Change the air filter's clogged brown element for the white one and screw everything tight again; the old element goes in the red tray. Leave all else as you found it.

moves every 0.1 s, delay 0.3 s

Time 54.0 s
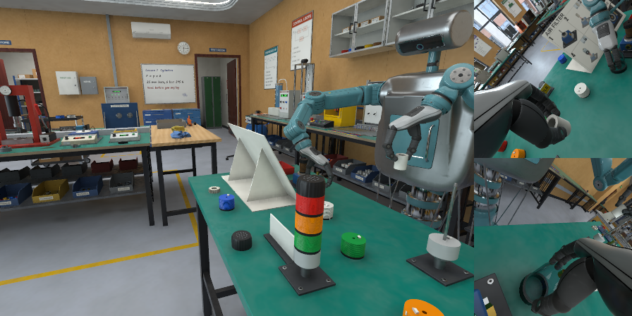C514 R575584487500600500566500425067t515506625i523587625m507587626e588509563 L610543423500600500600500497022t515472624i521437625m504433625e681532381

R501482499500537499500
R501487499499523499500
R500493501499513500500
R499496501500509500500
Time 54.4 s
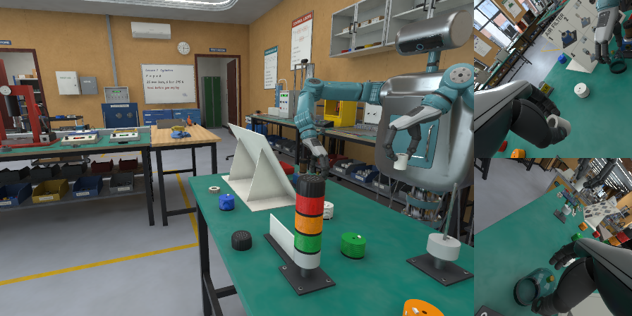C514 R575574487499600501505501400067t515506625i523587625m507587626e590487569 L610543423500600500600500497022t515472624i521437625m504433625e681532381

R500496500500509500500
R500495500500509500500e508479486
R500495500501509500500e508482487
R500496501501508500500e505489494
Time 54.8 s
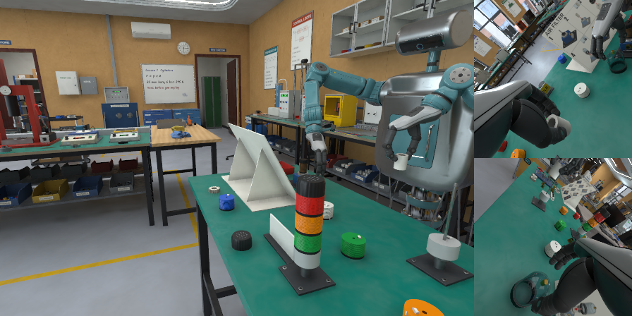C514 R574571487500600500485500401067t515506625i523587625m507587626e593476564 L610543423500600500600500497022t515472624i521437625m504433625e681532381

R500496500500508500500e503494498
R500495500500509499500e501497504
R500496500500510500500e499501508
R500495500500509500500e496508513
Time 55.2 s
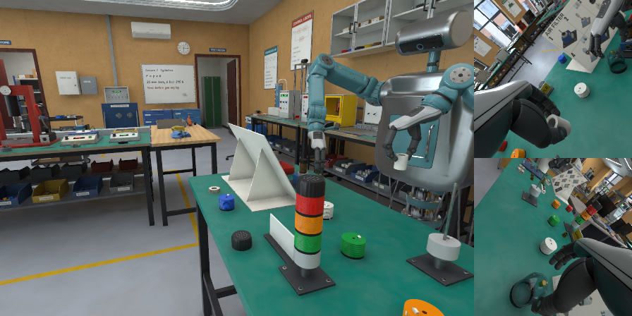C514 R575569488500600500473500404067t515506625i523587625m507587626e595471561 L610543423500600500600500497022t515472624i521437625m504433625e681532381

R500494501500514500500t500503500i501496500m500496500e494514519
R498488506500530500500t500508500m500495500e494516524
R496482511500545500500t500509500i500495500m500495500e494519520
R494483518499552501500t500503500i500495500m500495500e496513510
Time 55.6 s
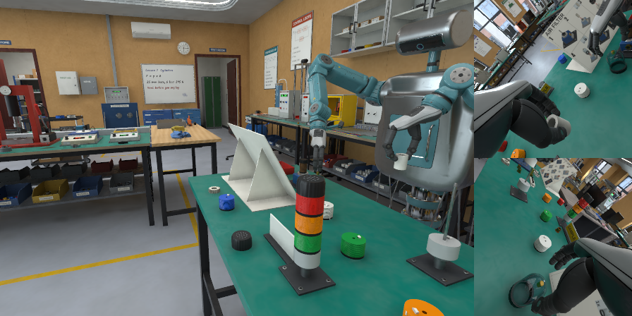C514 R575567488500600501460501408067t515506625i523587625m507587626e594474566 L610543423500600500600500497022t515472624i521437625m504433625e681532381

R493491523500554500500t500503500i500495500m500495500e499502493
R492497525500555500500t500504500i500498500m500497500e500497482
R492499526501555500500t501519497i499491499m499491498e499500479
R493500527501555500500t500500499i500499500m500499500e499502477
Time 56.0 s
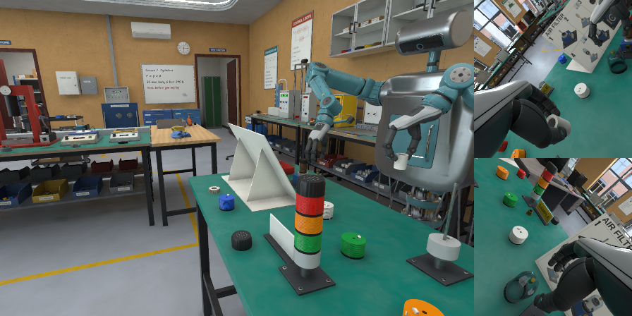C514 R573561493500600500413500450053t515513625i524581625m507581626e593478570 L610543423500600500600500497022t515472624i521437625m504433625e681533381

R493501527501555500500t500497500e499503479
R493501527501555500500e499506480
R493503526501555499500e498510483
R494508523501555499500e497515484
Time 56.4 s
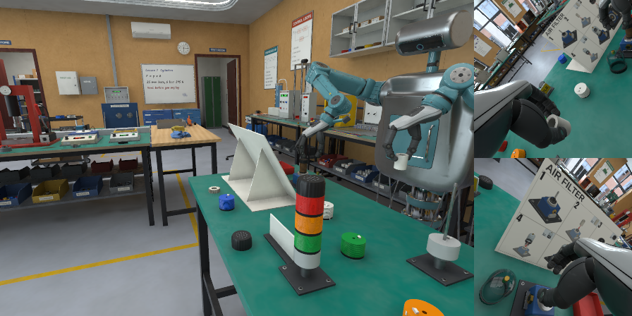C514 R570560504500600499404500527039t515522624i524576625m506576625e592479562 L610543423500600500600500497022t515472624i521437625m504433625e681532381

R496516518501552499500t500503500i500496500m500496500e498515481
R498523510501542499500t500509500i500491500m500490500
R499523503501530500500t500512500i500488500m500488500
R500516501501516500500t500506499i500497499m500497499
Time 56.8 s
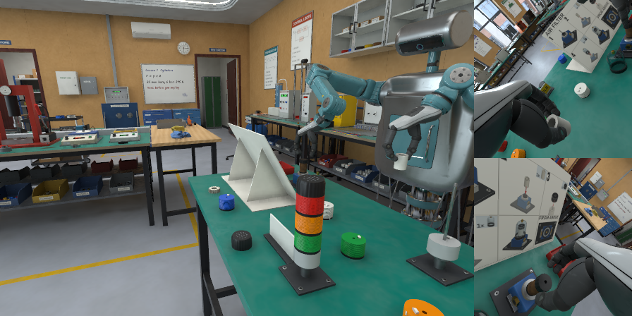C514 R568562515500600499452501588047t515516624i524578625m507578626e591484556 L610543423500600500600500497022t515472624i521437625m504433625e680533381

R500505500500506500500t501519495i499492498m499492497
Rt504533487i498486495m499485493
R500501500500496500500t504535486i498484495m499483493
R500500501500484500500t503529490i498487497m499486495
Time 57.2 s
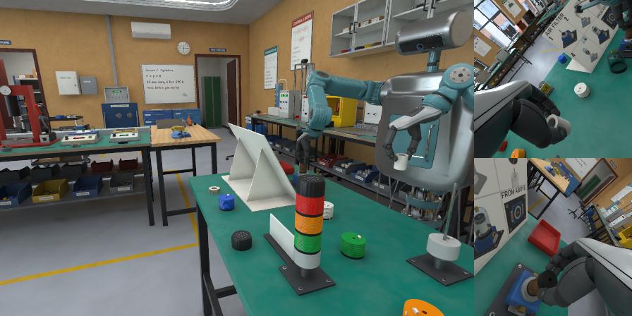C514 R567569516500600500487500599031t515523624i524569625m507570625e590490552 L610543423500600500600500497022t515472624i521437625m504433625e681532381

R499500501500471500500t503532488i498485496m499484494
R499500501500459500500t504536485i498483495m500482493e501484516
R499501501500451500500t504538483i498482494e499490528
R499501501500447500500
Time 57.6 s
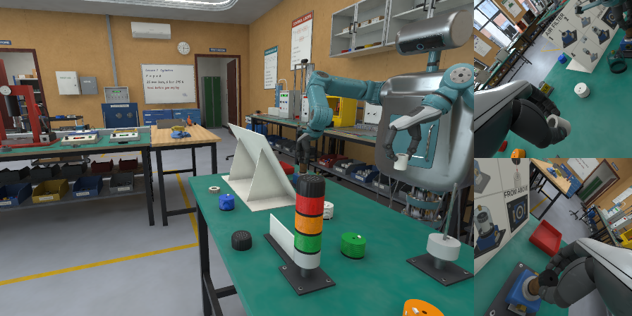C514 R567569516500600500473500596027t516526624i524568625m506569624e590488554 L610543423500600500600500497022t515472624i521437625m504433625e681532381

R499500501500451500500t503537484i497484494m499483493
R499500501500470500500t503535485i497484495m499484493
R499500501500489500500t503533486i498485495m499485494
Rt502531488i499486496m500486495
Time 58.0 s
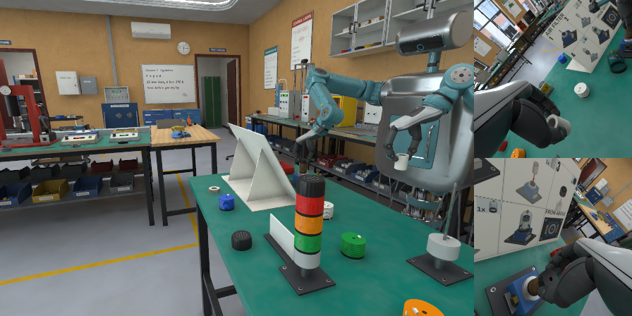C514 R568569516500600500418500557027t516526624i524567625m507568624e590484566 L610543423500600500600500497022t515472624i521437625m504433625e680533381

Rt502529489i499487496m500487495
Rm500488495
R498501500500485500500t501524492i498490497m500490496e500506517
R498501500500461500500t500521494i498491498m500491497e502513543
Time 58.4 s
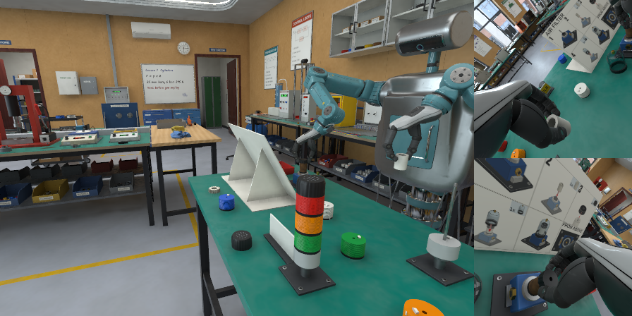C514 R568569516500600500409500542027t516526624i524568625m506568625e591484568 L610543423500600500600500497022t515472624i521437625m504433625e680533381

R499501501499445500500t500519494i499493498m500492497e507518560
R499501501499440500500t500518495m500493498e513517563 Le500501499
R498500501500441500500t500517495i499494498m500494498
R499500501500445500500t500517496i499495499
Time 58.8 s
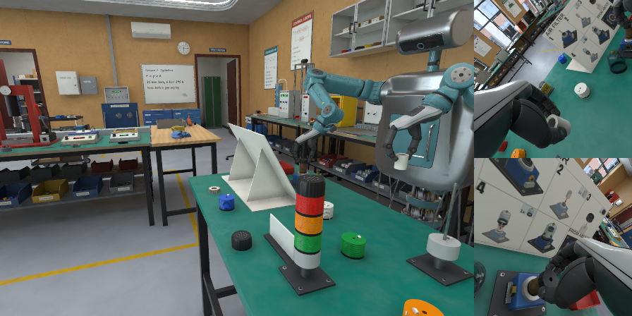C514 R568569516500600500400500508028t515525624i524568625m506568625e592488582 L610543423500600500600500497022t515472624i521437625m504433625e680533381

R499501501499451500500t499516496m500495498e509489517 L500501500500500500500
R498500500499463500500t499514497
R499500500499473500500
R499501500499478500500m500495499
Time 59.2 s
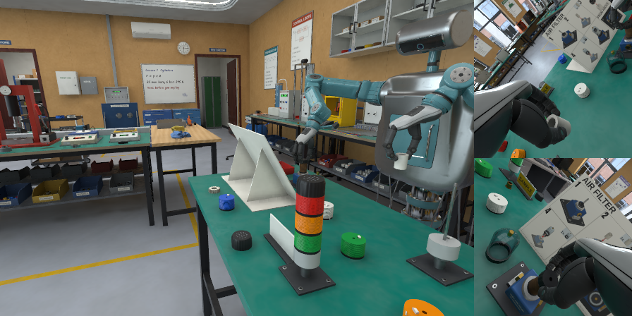C514 R568569516501600501425501434028t516525624i524568624m506569625e598488597 L610543423500600500600500497022t515472624i521437625m504433625e681532381

R498501500500479501500e499495494
R498500500500479501500e499514506
R498501499500475500500e499533514
R498501500499470500500
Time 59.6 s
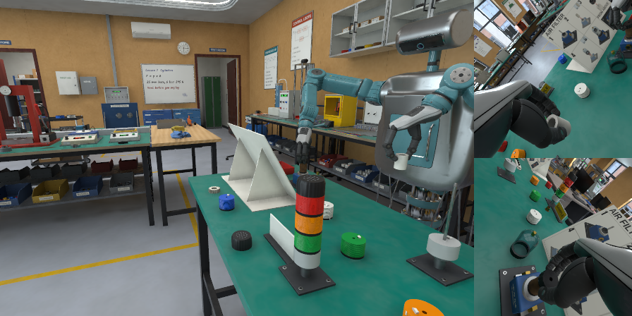C514 R568569516501600500457500410029t515525624i524568625m506569625e599483595 L610543423500600500600500497022t515472624i521437625m504433625e681532381

R498500500499466500500
R498500500500462500500
R498501499500453500500
R498501499499444500500t498513496e484518460
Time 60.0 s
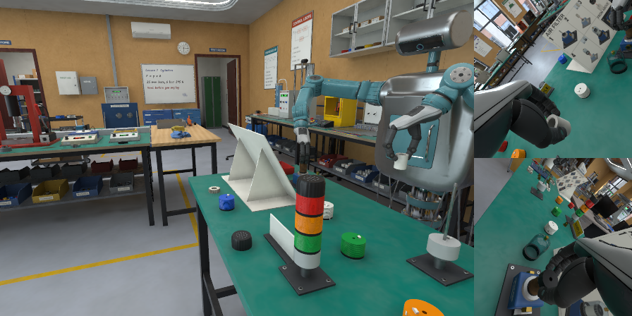C514 R568569517500600501493501400029t516525624i524568625m506569625e598496598 L610543423500600500600500497022t515472624i521437625m504433625e681532381

R498501499499440500500
R499500499500439500500
R499500499500439500500t498513497e490505439
R499500498500439500500
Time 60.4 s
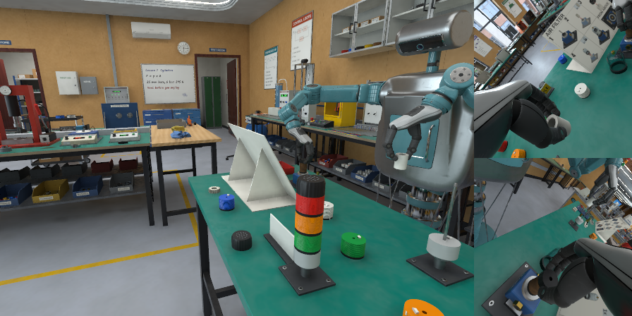C514 R567569517500600500559500420028t516526624i524569625m506569625e591503585 L610543423500600499600500497022t515472624i521437625m504433625e681532381

R500500498501439501500
R500500499501439501500t499509498i499495499m500495499e502497455
R500500499501439500500t500503500i500499500m500499500
R500500499501450500500t500499500i500501500m500501500e503492477
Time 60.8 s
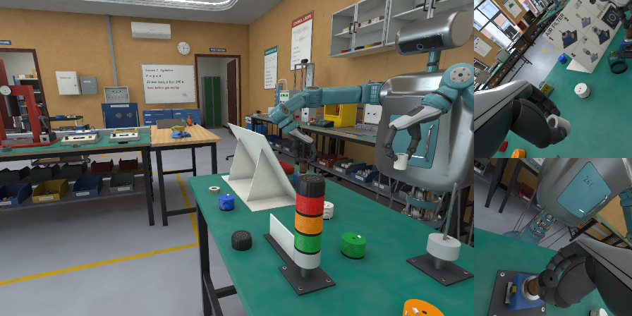C514 R567569517500600499600500494029t515526624i524569625m506570625e588505562 L610543423500600499600500497022t515472624i521437625m504433625e681532381

R500500499500493500500i500502500m500502500
R500501500500536500500t499499500i500502500m500502500
R500501500500558500500t500498500i500502500m500503500e497506529
R500500500500561500500t500493500i500506500m500506500
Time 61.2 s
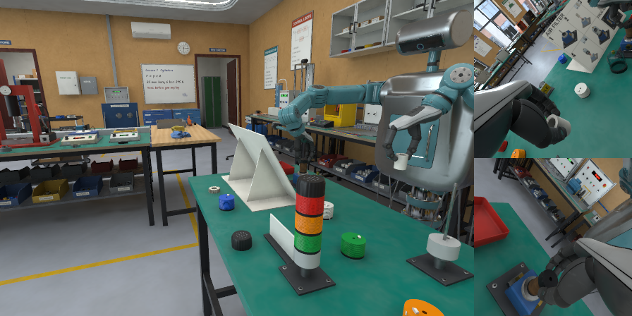C514 R567569516500600500579500562031t516524624i524570625m506571625e589503553 L610543423500600500600500497022t515472624i521437625m504433625e681532381

R500499500500562500500t500493500i500506500m500506500e499498550
R500499501500562500500t500494500
R499499501499562500500i500502500e508495560
R500499500499562500500
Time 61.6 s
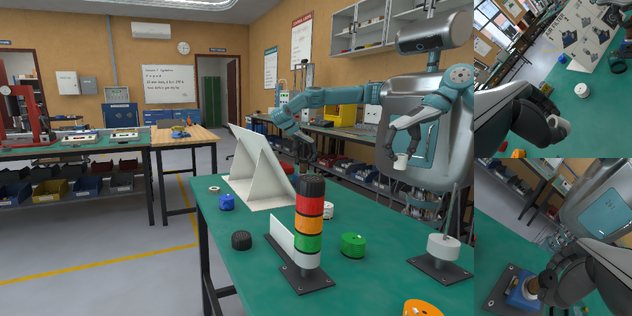C514 R567569516499600500599501487040t515520624i524575625m506575625e588505568 L610543423500600500600500497022t515472624i521437625m504433625e681532381

R500499500499561500500e517488554
R501499500499558500500 L500501500
R501499500498547500500e513480528
R501500499498535500500
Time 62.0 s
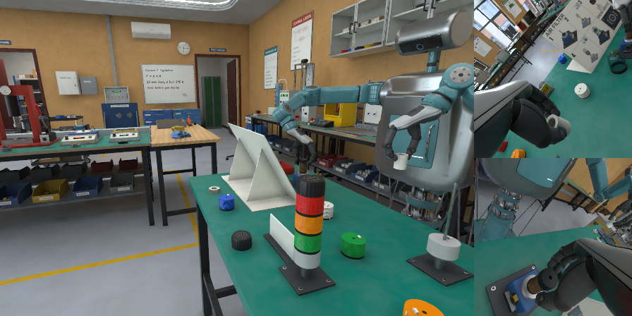C514 R567569517500600502552501414047t515516624i524578625m506578625e594502591 L610543423500600500600500497022t515472624i521437625m504433625e681532381

R500499499499529501500
R500500500500528500500
R501500500500527500500e503486501
R501500500500527500500e503497505
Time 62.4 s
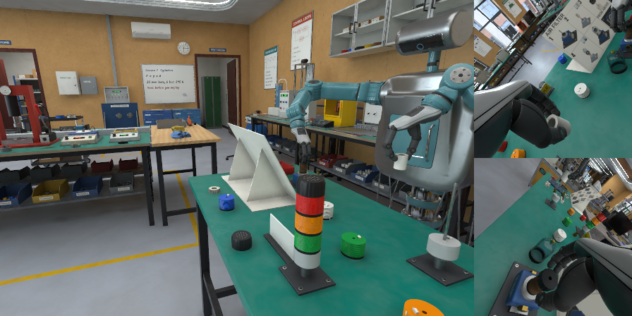C514 R567569516500600501491501400047t515516624i524578625m506578625e598493599 L610543423500600500600500497022t515472624i521437625m504433625e681532381

R500500500499528500500
R500499500499528500500
R500499500500530500500
R499500499500538500500
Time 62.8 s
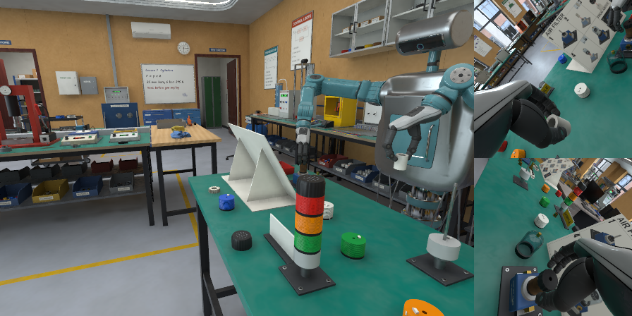C514 R567569517500600501454501411047t515516624i524578625m506578625e599491600 L610543423500600500600500497022t515472624i521437625m504433625e681532381

R499500499500547500500e489509480
R499500499500554501500
R500499499500559501500e482504453
R500500500500562500500
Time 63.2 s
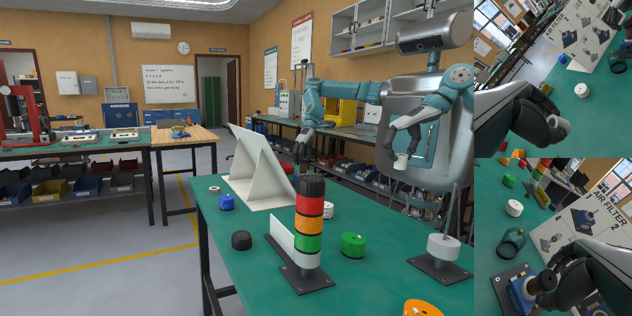C514 R567569517501600500417501444047t515516624i524578625m506578625e597495597 L610543423500600500600500497022t515472624i521437625m504433625e681532381

R499500500501562500500e487507444
R500501500501562500500
R502501500501562500500t500501500i500499500m500499500e496507450
R502501500501562499500t500507500i500494500m500493500e500490450
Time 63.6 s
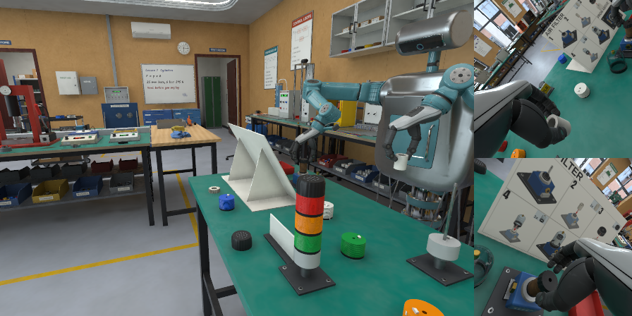C514 R567569516500600499403501526047t515516624i524578625m506578625e590498577 L610543423500600500600500497022t515472624i521437625m504433625e681532381

R501500500501561499500t500512500i500489500m500488500e503482453
R500499499501544500500t500508500i500492500m500492500e504485468
R500498499500520500500i500499500m500499499
R500499500500505500500t502508498i499499499m500498498
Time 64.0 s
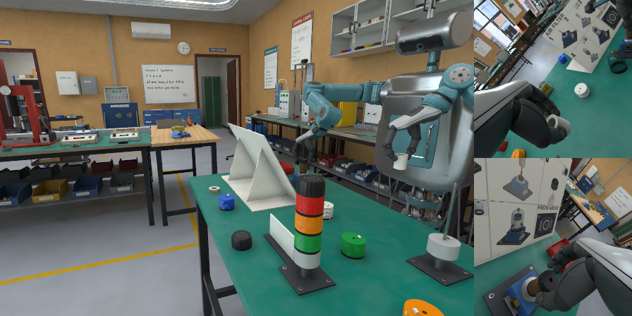C514 R567570517500600500459500591040t515519624i524575625m506575625e588496558 L610543423500600499600500497022t515472624i521437625m504433625e681532381

Rt503515496i499496498m500495497
Ri499495499
R500500501500492500500t502515496i499493499m500493498
R499500501500470500500
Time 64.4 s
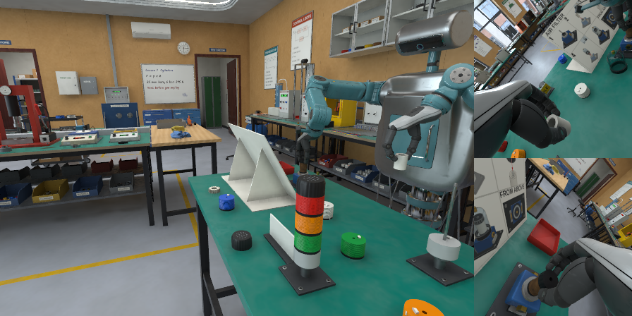C514 R567569516500600500487500599031t514524624i524570625m506570625e589494554 L610543423500600500600500497022t515472624i521437625m504433625e681532381

R499499501500449500500e500483523
R499499501500440500500
R499500501500438500500t501516496e502484539
R499500500500437500500e505484544
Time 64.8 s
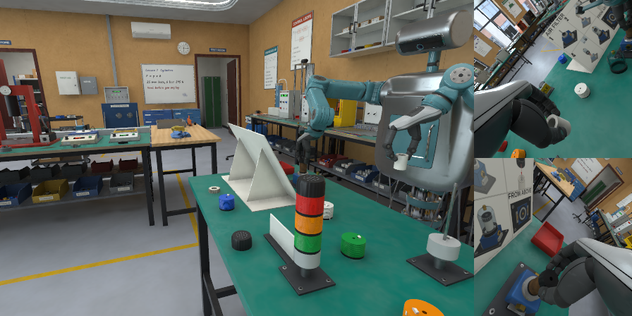C514 R567569516500600500461500592029t515525624i523569625m506569624e589491559 L610543423500600500600500497022t515472624i521437625m504433625e681532381

R499500500500437499500e507497555 Le500500500
R499500500500437499500e510511566
R499500500499438500500 Le498503499
R499499501499441501500
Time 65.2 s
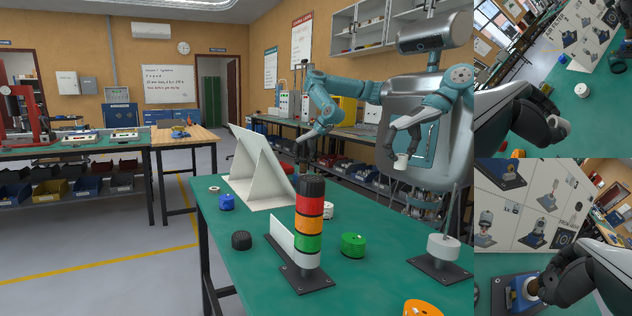C514 R568569516500600500404500527029t515524624i523568625m506568624e591486576 L610543423500600500600500497022t515472624i521437625m504433625e681532381

R499500501499445500500t499517496i500495499m500495499
R499500500499457500500
R499499500499470500500e505487503
R499500500500477500500
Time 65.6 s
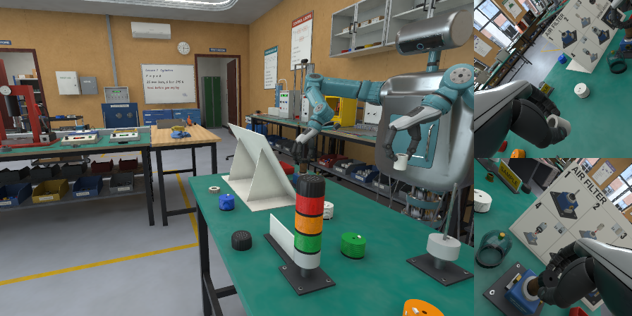C514 R568569516500600501416501445029t516525624i523568625m506568624e598489596 L610543423500600500600500497022t515472624i521437625m504433625e681532381

R499500499500478500500
R499500500500479500500
R498500499500479501500e499505501
R498500499500476501500e498530512 Le499501500
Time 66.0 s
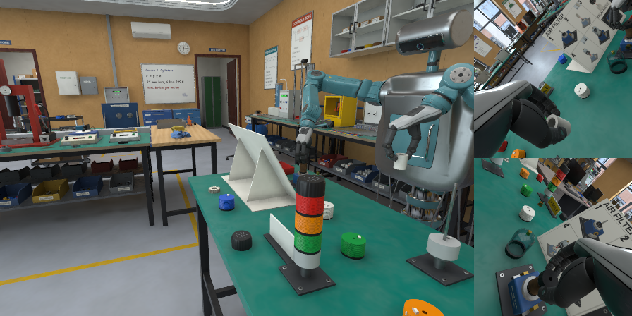C514 R568569517501600501448501415029t515525624i524569625m506569625e599483596 L610543423500600500600500497022t515471624i521437625m504433625e681532381

R498500500499473500500
R498500500499471499500t498516496
R499500499500470500500
R498500499500462500500
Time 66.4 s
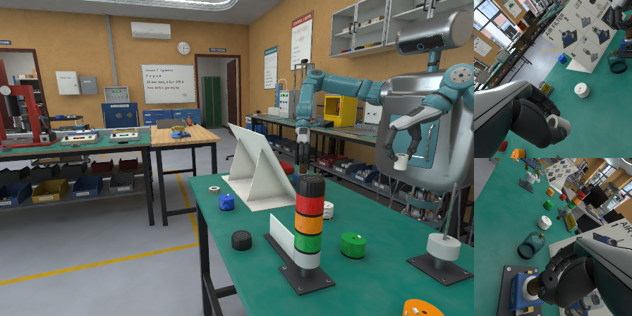C514 R568569517500600501478501403029t515525624i524568625m506569625e598491598 L610543423500600500600500497022t515472624i521437625m504433625e681532381

R498500499500450500500
R499500499499442500500e484518458
R499500499499439500500
R499500499500438500500e487506440
